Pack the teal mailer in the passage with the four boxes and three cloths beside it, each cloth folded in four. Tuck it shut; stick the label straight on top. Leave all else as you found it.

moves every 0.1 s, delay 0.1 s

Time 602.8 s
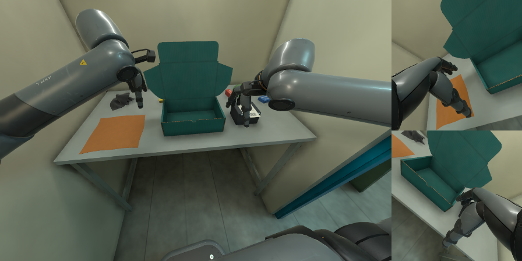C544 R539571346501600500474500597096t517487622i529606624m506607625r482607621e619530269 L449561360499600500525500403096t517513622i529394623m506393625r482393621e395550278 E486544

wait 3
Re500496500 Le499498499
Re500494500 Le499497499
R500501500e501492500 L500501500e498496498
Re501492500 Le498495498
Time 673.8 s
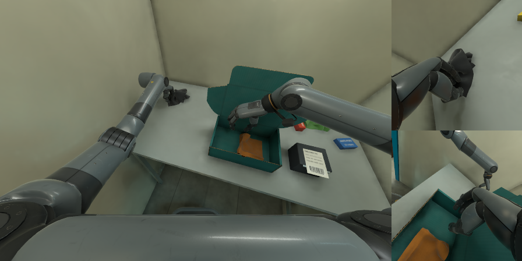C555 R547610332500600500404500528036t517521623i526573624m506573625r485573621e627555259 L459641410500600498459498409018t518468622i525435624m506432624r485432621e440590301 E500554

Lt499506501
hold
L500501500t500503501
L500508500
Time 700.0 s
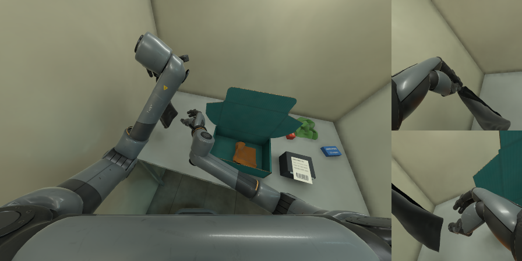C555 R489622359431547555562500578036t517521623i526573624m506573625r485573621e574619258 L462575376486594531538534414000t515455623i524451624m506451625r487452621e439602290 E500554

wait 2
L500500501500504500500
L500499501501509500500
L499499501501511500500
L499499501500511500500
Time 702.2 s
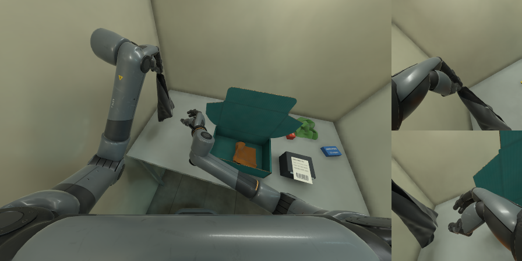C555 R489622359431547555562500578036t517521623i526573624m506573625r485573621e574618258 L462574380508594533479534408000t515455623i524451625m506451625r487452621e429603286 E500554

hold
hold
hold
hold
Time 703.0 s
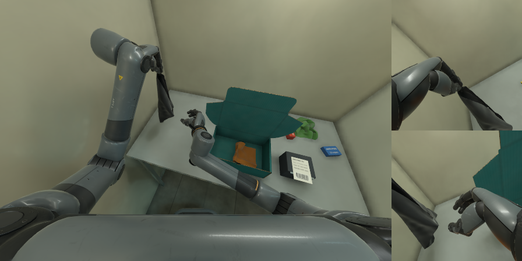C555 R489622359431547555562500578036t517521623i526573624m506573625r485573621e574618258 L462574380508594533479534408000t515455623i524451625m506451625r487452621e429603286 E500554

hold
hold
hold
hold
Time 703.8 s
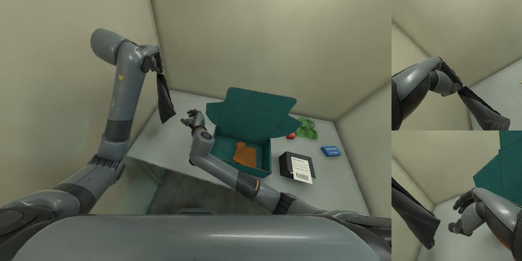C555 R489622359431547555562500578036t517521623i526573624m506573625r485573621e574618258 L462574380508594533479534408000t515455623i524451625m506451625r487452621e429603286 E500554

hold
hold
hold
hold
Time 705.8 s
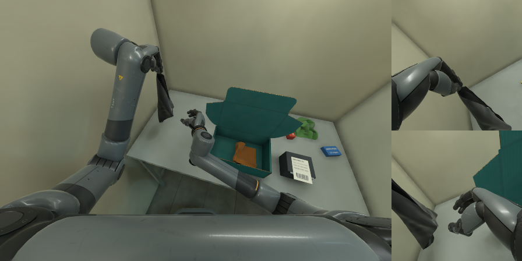C555 R489622359431547555562500578036t517521623i526573624m506573625r485573621e574618258 L462574380508594533479534408000t515455623i524451625m506451625r487452621e429603286 E500554

hold
hold
hold
hold
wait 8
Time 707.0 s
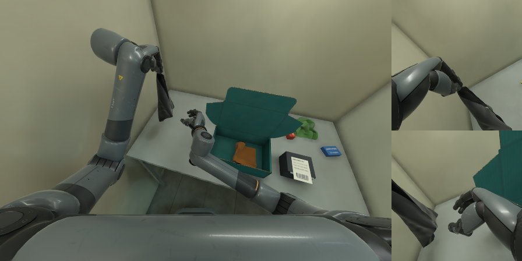C555 R489622359431547555562500578036t517521623i526573624m506573625r485573621e574618258 L462574380508594533479534408000t515455623i524451625m506451625r487452621e429603286 E500554

hold
hold
hold
hold
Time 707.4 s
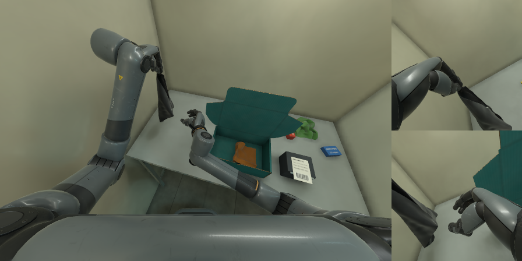C555 R489622359431547555562500578036t517521623i526573624m506573625r485573621e574618258 L462574380508594533479534408000t515455623i524451625m506451625r487452621e429603286 E500554

hold
hold
hold
hold
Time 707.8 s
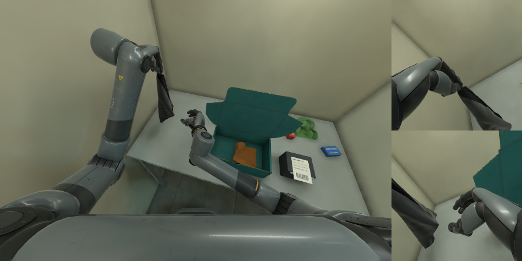C555 R489622359431547555562500578036t517521623i526573624m506573625r485573621e574618258 L462574380508594533479534408000t515455623i524451625m506451625r487452621e429603286 E500554

hold
hold
hold
hold
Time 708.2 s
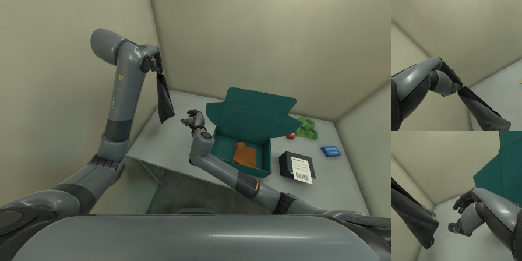C555 R489622359431547555562500578036t517521623i526573624m506573625r485573621e574618258 L462574380508594533479534408000t515455623i524451625m506451625r487452621e429603286 E500554

hold
hold
hold
hold
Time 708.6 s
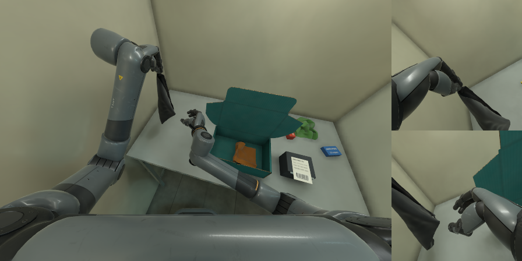C555 R489622359431547555562500578036t517521623i526573624m506573625r485573621e574618258 L462574380508594533479534408000t515455623i524451625m506451625r487452621e429603286 E500554

hold
hold
hold
hold
hold
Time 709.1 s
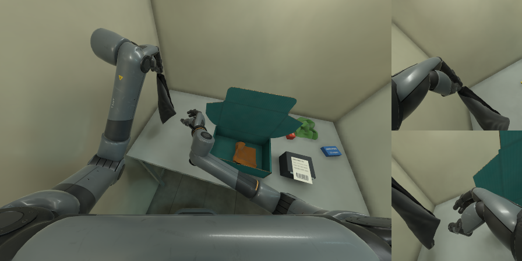C555 R489622359431547555562500578036t517521623i526573624m506573625r485573621e574618258 L462574380508594533479534408000t515455623i524451625m506451625r487452621e429603286 E500554

hold
hold
hold
hold
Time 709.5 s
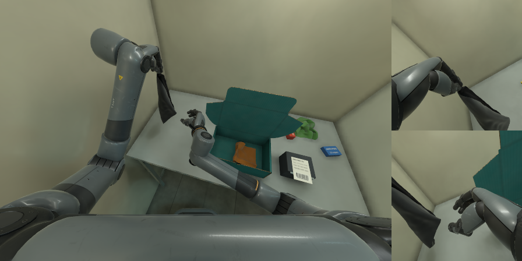C555 R489622359431547555562500578036t517521623i526573624m506573625r485573621e574618258 L462574380508594533479534408000t515455623i524451625m506451625r487452621e429603286 E500554

hold
hold
hold
hold
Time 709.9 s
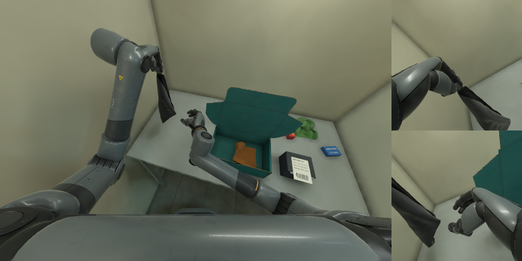C555 R489622359431547555562500578036t517521623i526573624m506573625r485573621e574618258 L462574380508594533479534408000t515455623i524451625m506451625r487452621e429603286 E500554

hold
hold
hold
hold
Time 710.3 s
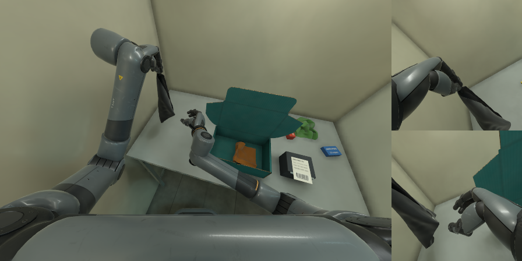C555 R489622359431547555562500578036t517521623i526573624m506573625r485573621e574618258 L462574380508594533479534408000t515455623i524451625m506451625r487452621e429603286 E500554

hold
hold
hold
hold
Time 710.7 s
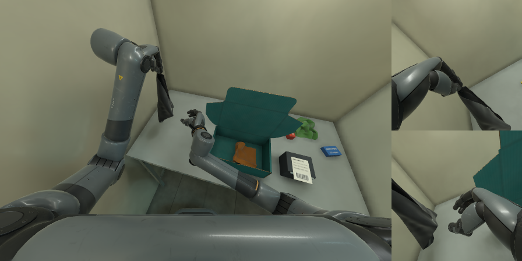C555 R489622359431547555562500578036t517521623i526573624m506573625r485573621e574618258 L462574380508594533479534408000t515455623i524451625m506451625r487452621e429603286 E500554

hold
hold
hold
hold
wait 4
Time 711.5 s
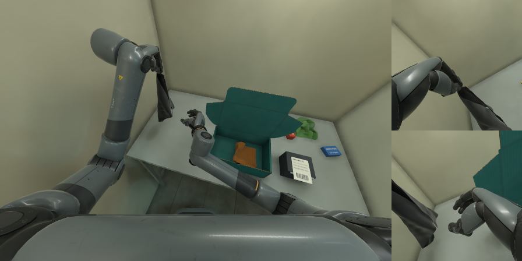C555 R489622359431547555562500578036t517521623i526573624m506573625r485573621e574618258 L462574380508594533479534408000t515455623i524451625m506451625r487452621e429603286 E500554

hold
hold
hold
hold
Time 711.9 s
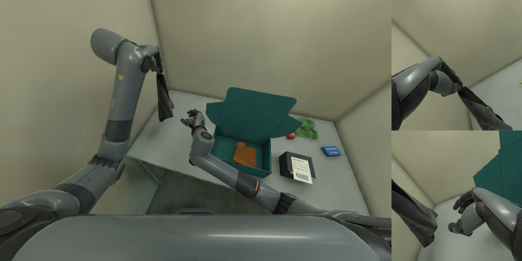C555 R489622359431547555562500578036t517521623i526573624m506573625r485573621e574618258 L462574380508594533479534408000t515455623i524451625m506451625r487452621e429603286 E500554

hold
hold
hold
hold
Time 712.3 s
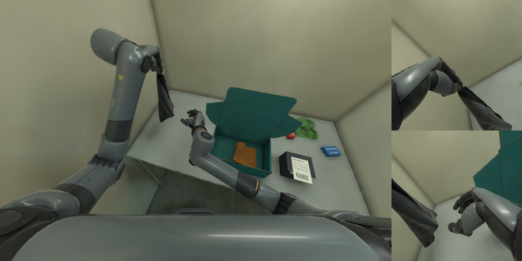C555 R489622359431547555562500578036t517521623i526573624m506573625r485573621e574618258 L462574380508594533479534408000t515455623i524451625m506451625r487452621e429603286 E500554

hold
hold
hold
hold
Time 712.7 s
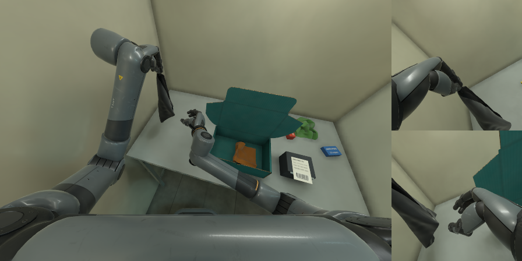C555 R489622359431547555562500578036t517521623i526573624m506573625r485573621e574618258 L462574380508594533479534408000t515455623i524451625m506451625r487452621e429603286 E500554

hold
hold
hold
hold
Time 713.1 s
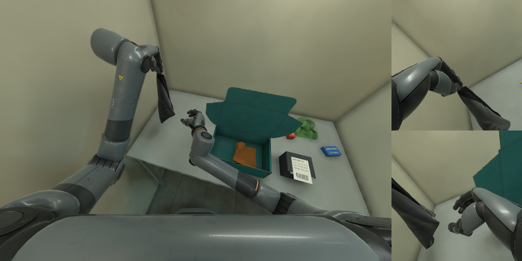C555 R489622359431547555562500578036t517521623i526573624m506573625r485573621e574618258 L462574380508594533479534408000t515455623i524451625m506451625r487452621e429603286 E500554

hold
hold
hold
hold
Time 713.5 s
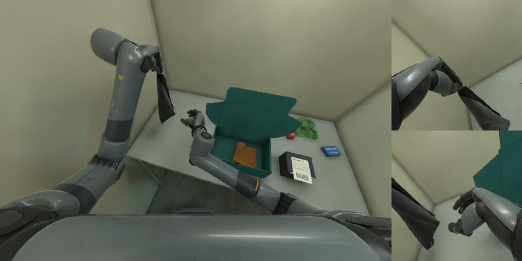C555 R489622359431547555562500578036t517521623i526573624m506573625r485573621e574618258 L462574380508594533479534408000t515455623i524451625m506451625r487452621e429603286 E500554

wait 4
R500503500 L500503500500502500500
R499507499 L500507500500503500500
R499508499499500499500 L499509500500503500500
R499508500 L499509500500504500500
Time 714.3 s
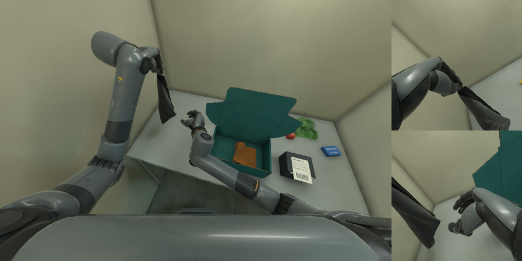C555 R488624359431547555563500578036t517521623i526573624m506573625r485573621e574619258 L462576380509594533476534409000t515455623i524451625m506451625r487452621e429604286 E500554

R499508500 L500509500500504500500
R499508499 L500509500500503500500
R499508499e501500501 L500508500501503500500
R499508499 L500508500501503500500
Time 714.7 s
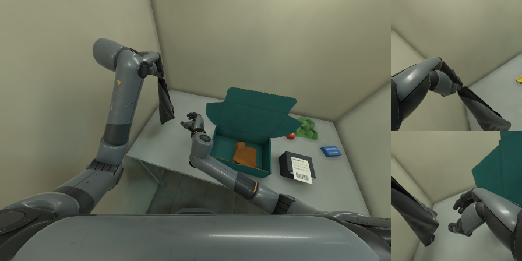C555 R488628359431548555562500578036t517521623i526573624m506573625r485573621e574619257 L462580380511594532472534410000t515455623i524451625m506451625r487452621e428605283 E500554

R499508500500500499500 L500509500500504500500
R499508500 L500509500500504500500
R499508500 L499509500500503500500
R499508499499500500500 L499509500500503500500
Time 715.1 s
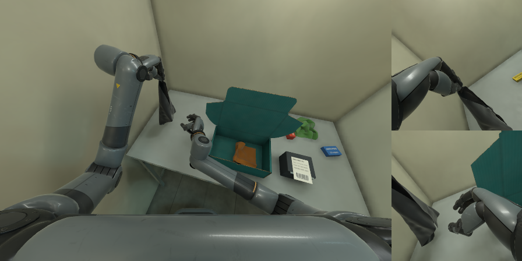C555 R488631359432549555562500578036t517521623i526573624m506573625r485573621e574619258 L462584380513594532467535412000t515455623i524451625m506451625r487452621e427607281 E500554

R499507499 L500508501500504500500
R500508499 L501508501500504500500
R500508500 L500509500500503500500
R499508500500500499500 L500509500500503500500
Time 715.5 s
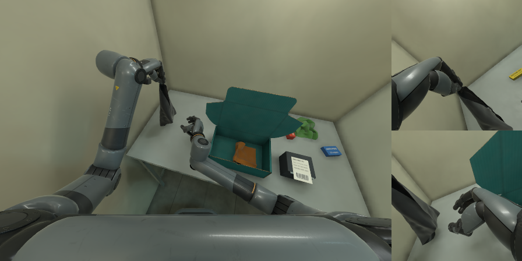C555 R487635358432549554563500578036t517521623i526573624m506573625r485573621e573619257 L462588380514594532462535414000t515455623i524451625m506451625r487452621e426608280 E500554

R499508499 L500509500500503500500
R499508499 L500509500500504500500
R499508499499500500500 L500508500500504500500
R499507500 L499507500500503500500
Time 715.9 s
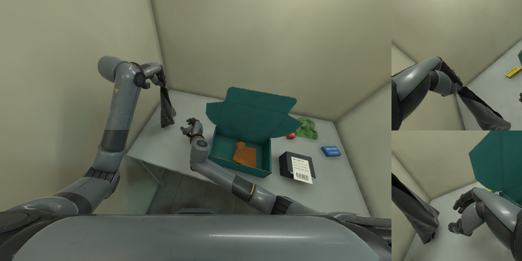C555 R487638358432550554562500578036t517521623i526573624m506573625r485573621e572620256 L462592380516594531457534416000t515455623i524451625m506451625r487452621e426609278 E500554

R500505500 L500505500
Re502499503 L500502500
hold
hold
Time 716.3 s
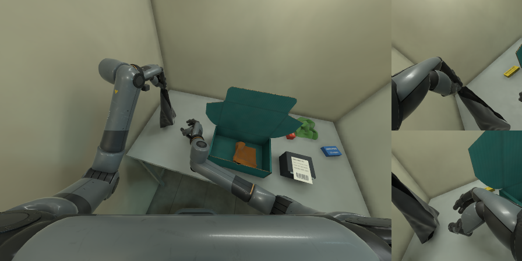C555 R487640358432550554563500578036t517521623i526573624m506573625r485573621e572620257 L462593380516594530456535417000t515455623i524451625m506451625r487452621e425609277 E500554

hold
hold
hold
hold
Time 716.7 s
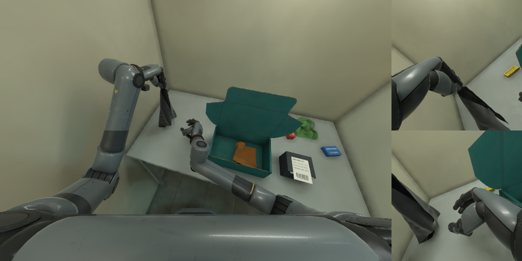C555 R487640358432550554563500578036t517521623i526573624m506573625r485573621e572619257 L462593380516594530456534417000t515455623i524451625m506451625r487452621e425609277 E500554

hold
hold
hold
hold
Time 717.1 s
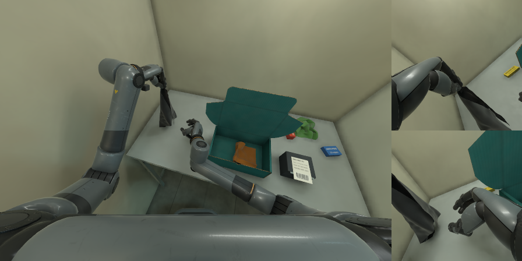C555 R487640358432550554563500578036t517521623i526573624m506573625r485573621e572619257 L462593380516594530456534417000t515455623i524451625m506451625r487452621e425609277 E500554

hold
hold
hold
hold
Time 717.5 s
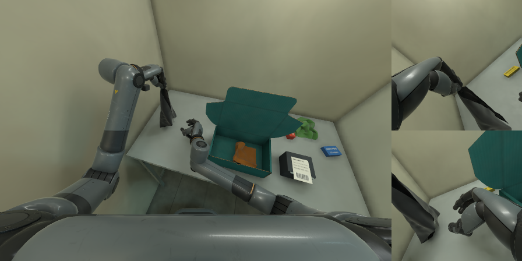C555 R487640358432550554563500578036t517521623i526573624m506573625r485573621e572619257 L462593380516594530456534417000t515455623i524451625m506451625r487452621e425609277 E500554

hold
hold
hold
hold
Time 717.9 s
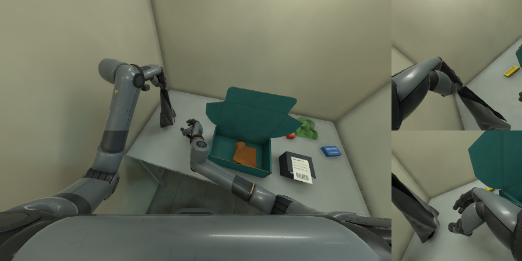C555 R487640358432550554563500578036t517521623i526573624m506573625r485573621e572619257 L462593380516594530456534417000t515455623i524451625m506451625r487452621e425609277 E500554

hold
hold
hold
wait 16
R494503505
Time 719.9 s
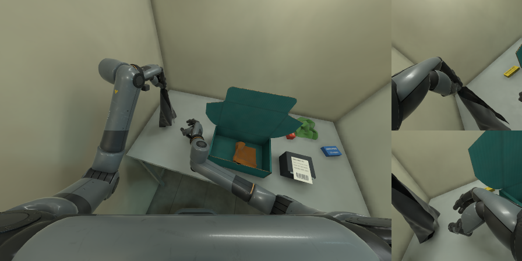C555 R487640358432550554563500578036t517521623i526573624m506573625r485573621e572619257 L462593380516594530456534417000t515455623i524451625m506451625r487452621e425609277 E500554

R487507510
R484509512
R484510512
R484509512
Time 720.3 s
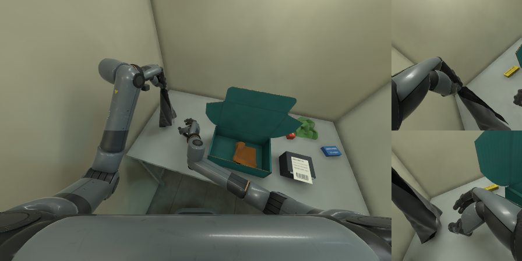C555 R482642362432550554563500578036t517521623i526573624m506573625r485573621e567619260 L462593380516594530456534417000t515455623i524451625m506451625r487452621e425609277 E500554

R485509512
R485508512
R486508511
R492505506
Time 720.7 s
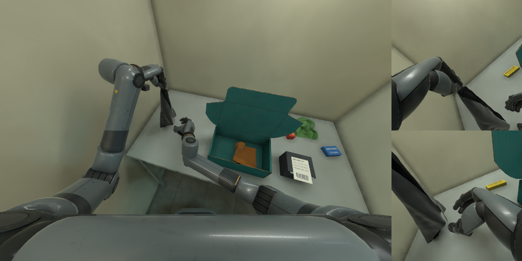C555 R475646367432550554562500578036t517521623i526573624m506573625r485573621e560618265 L462593380516594530456534417000t515455623i524451625m506451625r487452621e425609277 E500554

hold
R500500500
hold
hold
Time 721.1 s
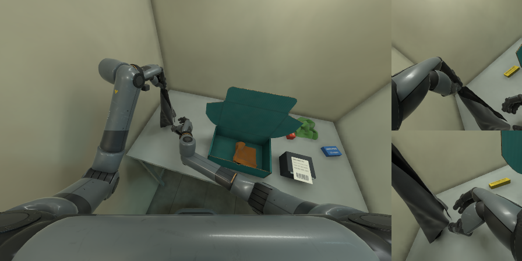C555 R473648369432550554563500578036t517521623i526573624m506573625r485573621e557618266 L462593380516594530456534417000t515455623i524451625m506451625r487452621e425609277 E500554

hold
hold
hold
hold
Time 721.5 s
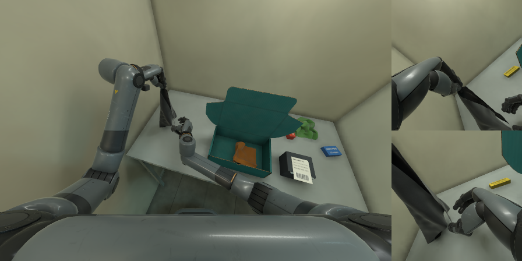C555 R473648369432550554562500578036t517521623i526573624m506573625r485573621e557618266 L462593380516594530456534417000t515455623i524451625m506451625r487452621e425609277 E500554

hold
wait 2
R497499503
R495498506
R495498508e496496509
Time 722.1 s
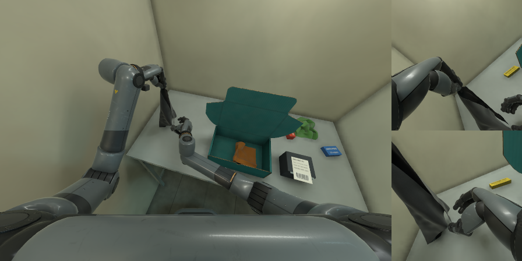C555 R472648370432550554562500578036t517521623i526573624m506573625r485573621e557618267 L462593380516594530456534417000t515455623i524451625m506451625r487452621e425609277 E500554

R496499509
R497500510
R498500509
R498499509
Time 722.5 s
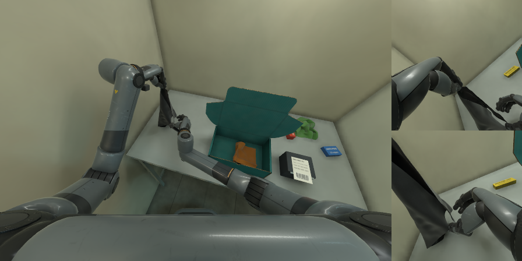C555 R471647374432550554562500578036t517521623i526573624m506573625r485573621e554616270 L462593380516594530456534417000t515455623i524451625m506451625r487452621e425609277 E500554

R498500509
hold
hold
hold
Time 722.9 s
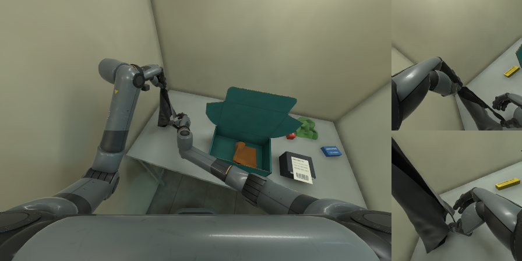C555 R470647376432550554562500578036t517521623i526573624m506573625r485573621e553615273 L462593380516594530456534417000t515455623i524451625m506451625r487452621e425609277 E500554

hold
R500500500
hold
hold
